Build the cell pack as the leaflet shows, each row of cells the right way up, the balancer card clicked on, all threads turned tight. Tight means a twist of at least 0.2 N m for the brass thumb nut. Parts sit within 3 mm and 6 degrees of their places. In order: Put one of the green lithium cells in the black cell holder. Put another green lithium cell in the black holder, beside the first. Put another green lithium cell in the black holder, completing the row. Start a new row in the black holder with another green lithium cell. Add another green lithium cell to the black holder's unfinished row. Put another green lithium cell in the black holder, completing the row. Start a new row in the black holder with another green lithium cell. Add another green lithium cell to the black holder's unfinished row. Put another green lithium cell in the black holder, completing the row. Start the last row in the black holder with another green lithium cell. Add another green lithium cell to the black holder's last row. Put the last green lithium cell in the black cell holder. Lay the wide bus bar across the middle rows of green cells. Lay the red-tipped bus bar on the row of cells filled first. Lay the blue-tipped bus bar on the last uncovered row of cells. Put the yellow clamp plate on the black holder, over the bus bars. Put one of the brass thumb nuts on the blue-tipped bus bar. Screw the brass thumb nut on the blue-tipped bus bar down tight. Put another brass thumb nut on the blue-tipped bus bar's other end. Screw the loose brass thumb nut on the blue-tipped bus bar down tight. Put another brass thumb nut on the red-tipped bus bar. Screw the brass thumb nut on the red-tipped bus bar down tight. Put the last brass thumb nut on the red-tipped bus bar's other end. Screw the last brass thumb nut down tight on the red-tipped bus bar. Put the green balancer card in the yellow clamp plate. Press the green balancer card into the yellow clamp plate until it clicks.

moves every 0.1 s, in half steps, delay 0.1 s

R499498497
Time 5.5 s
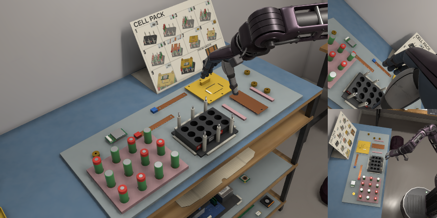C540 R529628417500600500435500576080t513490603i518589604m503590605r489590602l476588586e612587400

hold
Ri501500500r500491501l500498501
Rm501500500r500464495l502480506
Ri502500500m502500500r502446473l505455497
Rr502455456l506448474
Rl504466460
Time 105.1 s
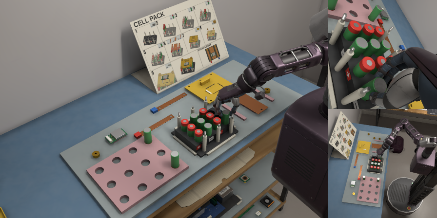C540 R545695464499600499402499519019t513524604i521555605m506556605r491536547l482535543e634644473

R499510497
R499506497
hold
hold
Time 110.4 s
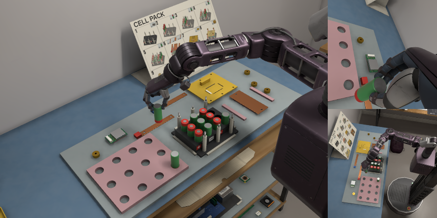C540 R493674456499600500400499509019t512523605i520555606m505554605r492534549l482533544e584633472

R610480532
R610486532
R612494533
R608500532
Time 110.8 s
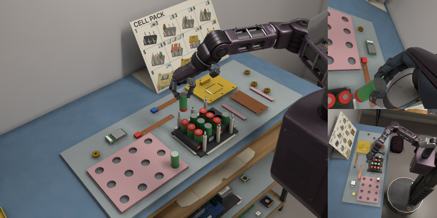C540 R511671462499600500400499509019t512523604i520555606m505554605r492535548l482534544e600632476

R604516531
R600534529e607518492
R580554525e586526488
R551568514e556532489
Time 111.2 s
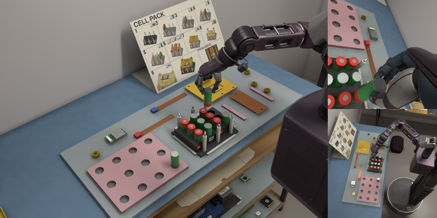C540 R534675469499600500400499509019t512523604i520555606m505554605r492535548l482534544e625636476

R527572505e529534493
R509556500
R501536498
hold
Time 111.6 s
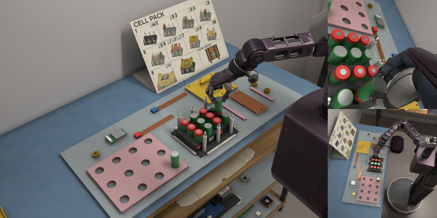C540 R539687471500600500400500509019t512523604i520555606m505554605r492535548l482534544e629641475

hold
hold
hold
R501502498496500503500
R504504497495500504500
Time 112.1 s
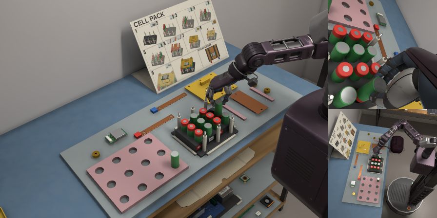C540 R539688471500600500400500509019t512523604i520555606m505554605r492535548l482534544e629642475

R505508498495500504500
R501510498
R499512497
R497512496
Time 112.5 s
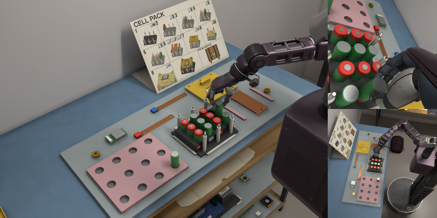C540 R540690471497600497400498509019t512523604i520555606m505554605r492535548l482534544e630643474

R499512497
R499512497
R499512497
R499512497
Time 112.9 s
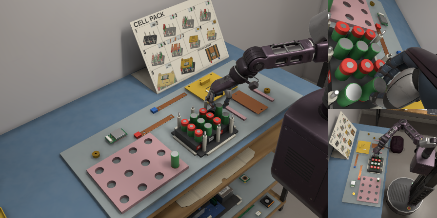C540 R540693471498600497400498509019t512523604i520555606m505554605r492535548l482534544e630644474

R499512497
R499512497
R499510497
R499510497
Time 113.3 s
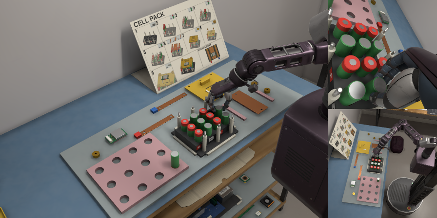C540 R540695471498600497400498509019t512523604i520555606m505554605r492535548l482534544e630646474

R499510497
R499508497
hold
hold
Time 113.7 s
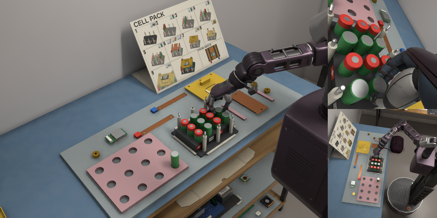C540 R540697471497600497400498509019t512523604i520555606m505554605r492535548l482534544e630646474

Rt501508498i499493498m500497499
Rt500501500i500499500m500499500
Rt500498500i500502500m500502500
Rt500496500i500504500m500504500
Rt500494500i499509499m500508500r500500502l500500501
Rt501494500i500507499m500507500r500500503
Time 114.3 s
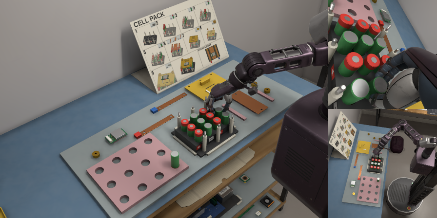C540 R540697471498600497400498509025t512520605i520558606m505557605r492535548l482534544e630646474

Rt501497500i500503499m500504500r500499503l500499504
Rr500499505
R498492499
R498474499500502500500r500500503
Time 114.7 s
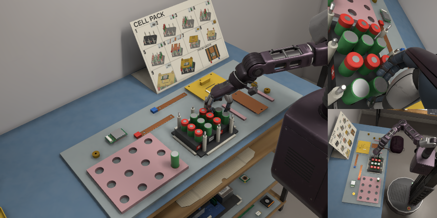C540 R540697471498600497400498509034t513516605i520563605m505563605r492533552l482533547e630646474

R493454492500506500500r500500502l501500501
R483438477501512498500i500499500l501500501
R465436456501522498500l500500501
R445452434501530498500l500500502e431478515
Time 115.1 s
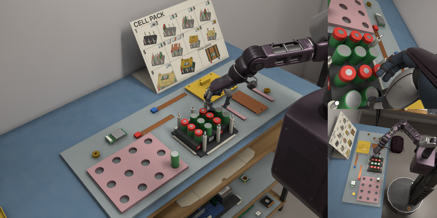C540 R537687467498600497401498517033t513516605i520562605m505563605r492533555l482533549e627642475

R432472420501536498500e399484513
R428488415501538498500e380484507
R431500417501540498500e373474499
R433506418501540498500
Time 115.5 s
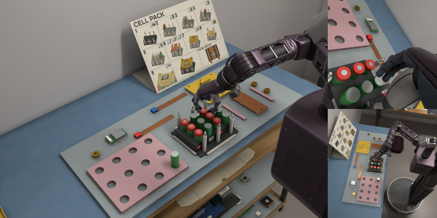C540 R524683452499600498409500540033t513516605i520562605m505563605r492533555l482533550e605638477

R435510419501542498500
R433514418501542498500e352422454
R431518417501540498500e349402434
R431524417503538499500e354414413
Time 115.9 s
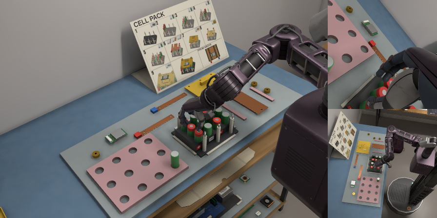C540 R512686439500600499421500561033t513516605i520562605m505563605r492533555l482533550e584634472

R437536420500534500500e375466411
R449546436502528501500e402490421
R467550457500518500500e435512444
R485544478500510500500
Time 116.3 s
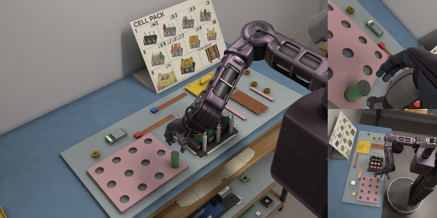C540 R500694424500600500436500577033t513516605i520562605m505563605r492533555l482533550e557624453

R497532494
R502516501
hold
R501500498
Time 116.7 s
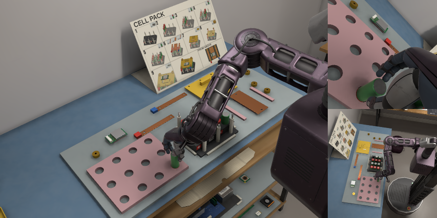C540 R500699424500600500438500578033t513516605i520562605m505563605r492533555l482533550e555627452

hold
Rt500505500i500496500m500496500
Rt500512500i500489500m500489500
Rt500512500i500489500m500489500
Rt500504500i500496500m500496500
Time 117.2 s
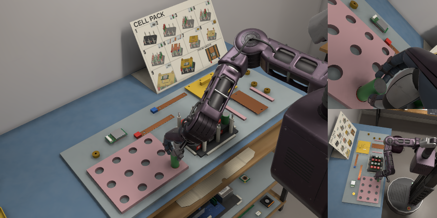C540 R500699423500600500438500578021t512522605i520555606m505555606r492533555l482533550e555627452

Rt501506498i499500499m500501499l500500499
Rt502513495i499498498m500499498r500500498l500500498
R499498497t502516495i499495498m500496498l501500498
R499482497t501513496i499493498m500494498r500500497l501500498
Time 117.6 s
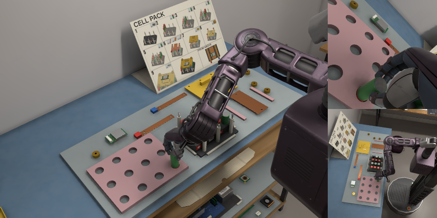C540 R500699423500600500438500578020t513525604i520558605m505557605r492533554l482533549e555627452

R501462498i499490498m500492498l501501498e504472497
R504436502500506500500r500500498e508440493
R505420507500514500500r500500498l500500498e510420485
R519418528500524500500t501513497r500500498l500500498e524416493
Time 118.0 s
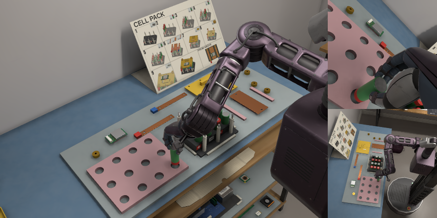C540 R500688424500600500441500581019t513524604i520556605m505555605r492533551l483534546e556617451

R537432554500530500500e543430512
R554454582500534500500t501514496m500494498r500500498l500500498e559442525
R560470594501538498500e560442519
R563480598501542498500e558434507
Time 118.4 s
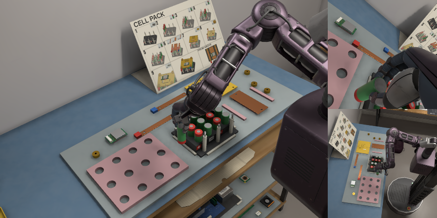C540 R509678438500600500460500592019t513524604i520556605m505555605r492533549l482533544e566604454

R559482592501542498500i498493498r500501499l500501499e549430493
R560482590500542500500e548448499
R559482592500542500500e552470513
R560482594501542498500
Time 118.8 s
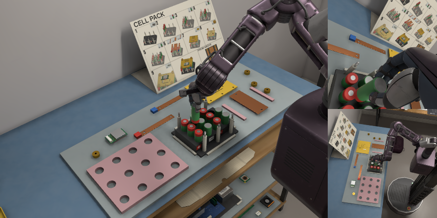C540 R521675456500600499487500599019t513524604i520556605m505555605r492534548l482534543e577594455

R561484597501542498500r499501499l500501499
R559498589501538498500e547502523
R550516575501532498500e529508518
R532544549503526499500e501522514
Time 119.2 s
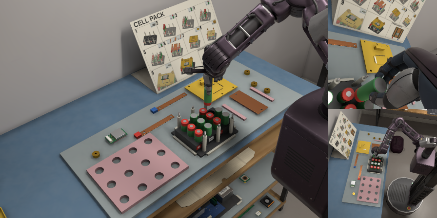C540 R531674472500600499511501599019t513524604i519556605m505555605r491535547l482535543e585594459

R515566522502522501500r500501499e476538514
R503568504500516500500
R498554499500512500500
R499530497
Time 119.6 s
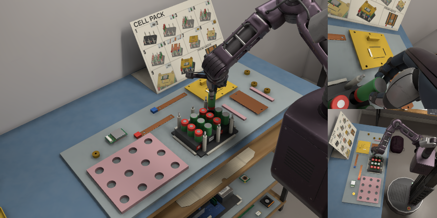C540 R534687477500600499525501597019t513524604i519556605m505555605r491536547l482535542e582602462

hold
R500500496
hold
hold
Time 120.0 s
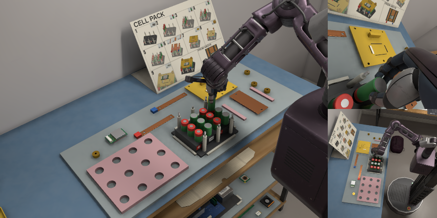C540 R534688477500600500526500597019t513524604i519556605m505555605r491536547l482535542e581603463

R499500497503500499500
R499502493506500497500
R499504490508502498500
R498508492
R498510495503500499500
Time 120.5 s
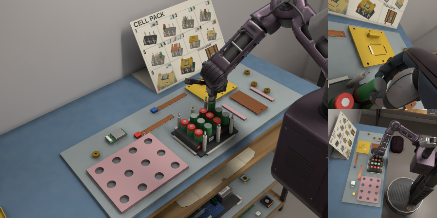C540 R534689477501600503526497596019t513524604i519556605m505555605r491536547l482535542e578603462

R501512498
R501510498
R499510497
R499512497
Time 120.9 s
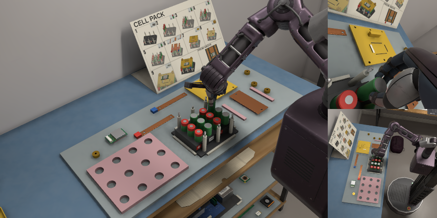C540 R534692477502600504526496596019t513524604i519556605m505555605r491536547l482535542e578605462

R499512497
R499512497
R499510497
R499510497
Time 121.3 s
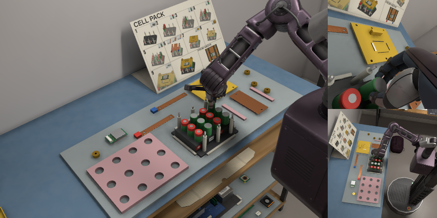C540 R534694476502600504526496596019t513524604i519556605m505555605r491536547l482535542e577607463

R499510497
R499512497
R500510496
R500506496
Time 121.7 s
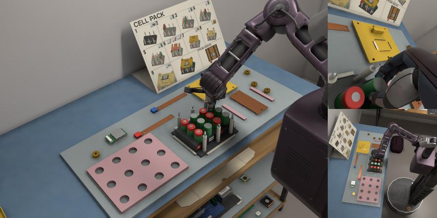C540 R534697477502600504526496596019t513524604i519556605m505555605r491536547l482535542e576609463

hold
hold
R499498497
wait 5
Rt500508498i500495499m500496498
Rt500501500i500499500m500499500
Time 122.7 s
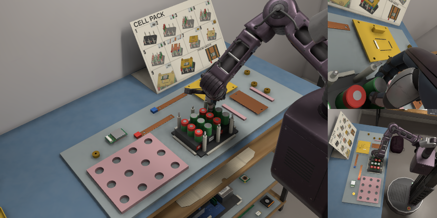C540 R534697476502600504526496596019t513524604i519556605m505555605r491536547l482535542e576609463

Rt500498500i500502500m500502500
Rt500496500i499504500m500504500
Rt500494500i500506500m500507500r500499501l500499501
Ri500505500r500498503l501498502
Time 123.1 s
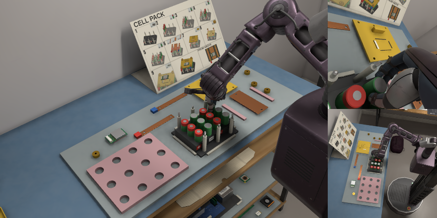C540 R534697476502600504526496596024t513521605i520558605m505557605r491536547l482535542e576609463

Ri500502500m500503500r500499505l500499503
Rr500499504l501498504
R501494498i500499500l500499505
R501480498500498500500r500501503
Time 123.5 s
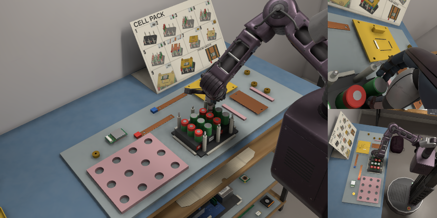C540 R534697476502600504526496596033t513517605i519562606m505562605r491534551l482533546e576608463

R503468499500492500500r500501503
R508464502500480500500l501500502
R516472509498470499500
R523482512498464499500r500499501
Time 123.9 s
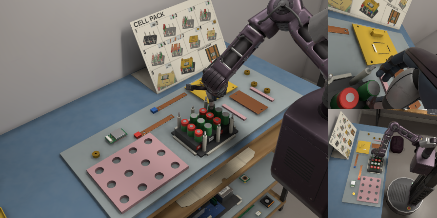C540 R535691477501600504518496598033t513516605i520562606m505562605r492535554l482533550e582604464

R526492514498460499500
R527498513498460499500e565502522
R526502512498460499500e572516528
R524504511500460500500e577526530
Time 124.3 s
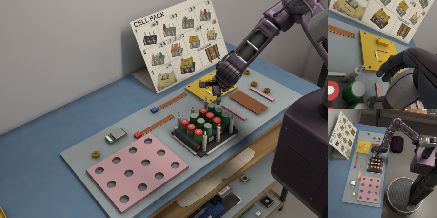C540 R540690480501600503491498600033t513516605i520562606m505562605r492534555l482533550e594604468

R521506511500458500500e577530526
R522506510500460500500e577532521
R520506509498460499500e577534517
R520506509500460500500e575536513
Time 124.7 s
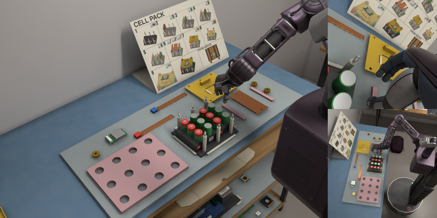C540 R545691482501600502465498594033t513516605i520562606m505562605r492534555l482533550e609609472

R519508511500458500500e577536510
R518506510499458502500e571538504
R518506510497460501500e568534501
R518508510498460499500e563532498
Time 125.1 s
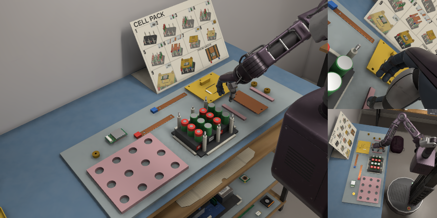C540 R548693485500600502440499580033t513516605i520562606m505562605r492534555l482533550e623616473

R518508510500460500500e557528495
R519508508500460500500e549524493
R519508508500458500500e548520492
R519508508498458499500e536516492
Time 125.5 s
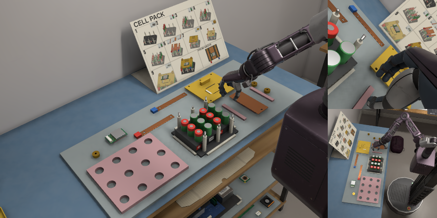C540 R552694487500600501421499561033t513516605i520562606m505562605r492534555l482533550e632621472

R516508509498460499500e529512493
R516508509500460500500e522510494
R518508510500458500500e522508494
R519508511500458500500e521514495
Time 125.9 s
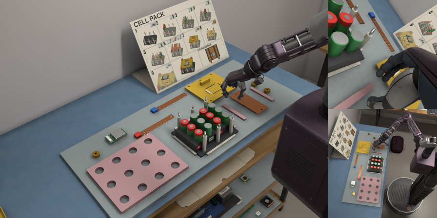C540 R555696489500600500407500537033t513516605i520562606m505562605r492534555l482533550e637623471

R518508510499458502500e520526497
R516508509499458502500e520534497
R519510508500458500500e514542499
R519510508500460500500
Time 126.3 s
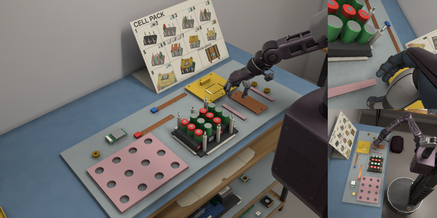C540 R559698491499600500401499510033t513516605i520562606m505562605r492534555l482533550e640629471

R520510509500458500500
R519510511500458500500
R519510511502458501500
R519510511502458501500
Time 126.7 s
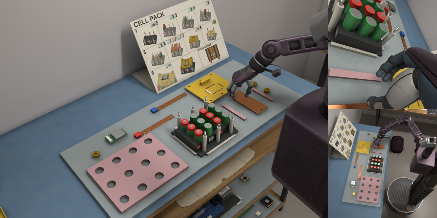C540 R563700493499600499401499483033t513516605i520562606m505562605r492534555l482533550e641635471

R522512510500458500500
R523512512500458500500
R523514512499460502500
R523516512499462502500
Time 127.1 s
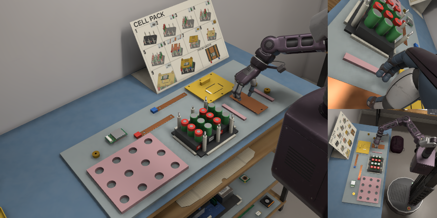C540 R568702496499600499410498456033t513516605i520562606m505562605r492534555l482533550e638639472

R522516510500468500500
R517514507500476500500
R510512503500484500500e486502504
R504506500
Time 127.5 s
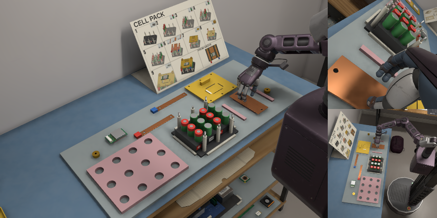C540 R571705498498600498420497440033t513516605i520562606m505562605r492534555l482533550e635641473

hold
hold
hold
Rt500491500i500509500m500509500
Rt500483500i500518500m500517500
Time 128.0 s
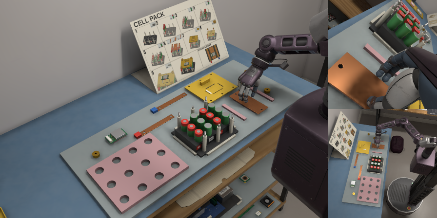C540 R572706498498600498422497437033t513516605i520562606m505562605r492534555l482533550e634641473

Rt500484500m500516500
hold
hold
hold
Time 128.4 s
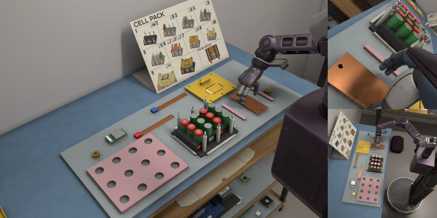C540 R572706498498600498422497438067t512500605i520579606m505579605r492534555l482533550e634641473

R499502497
R500514496503500499500
R500524496
R500528496
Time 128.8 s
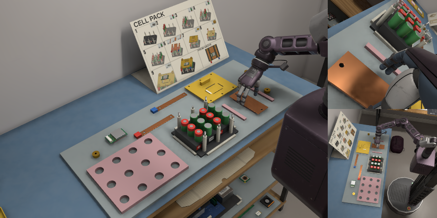C540 R572708498498600499422498437068t512499605i520580606m505580605r492534555l482533550e634642473

R499522497
R499514497501500498500
hold
hold
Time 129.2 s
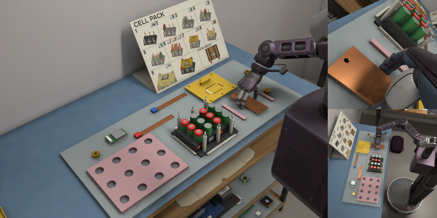C540 R572711498499600499422499438068t513499605i520580606m505580605r492534555l482533550e633644473

R499500497500500500500t500503500i500497500m500496500
Rt500511500i500489500m500488500
R499498497t500512500
Rt500503500i500501500m500499500
Rt500506500i500501500m500501500r500500499l500500499
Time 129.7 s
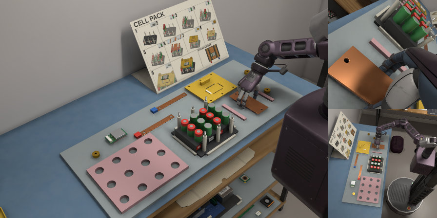C540 R572711498499600499422499438055t512504605i520571606m505571605r492534555l482533550e633643473

Rt501508500i500499500m500500499r500500497l500500498
hold
Rt501509500i500496500m500495500l501500498
Rt500510500i500496500m500495500r500500498l501500498
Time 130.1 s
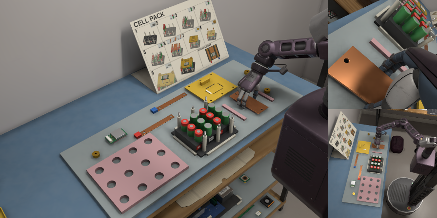C540 R572711498499600499422499438054t513505605i520572606m505572605r492534552l483533548e633643473

Rr500500498
Ri500496500r500500498l500500498
R499490497r500500498l500500498
R497474496r500500498
R490450490
R477428479r500501498l500501498
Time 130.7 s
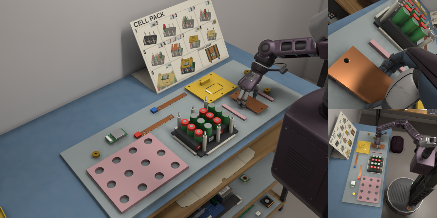C540 R572708498499600499422499438054t512506605i520572606m505572605r492533549l482533545e634642473

R460418465e504458502
R439422449e492456502
R424436436
R416450429
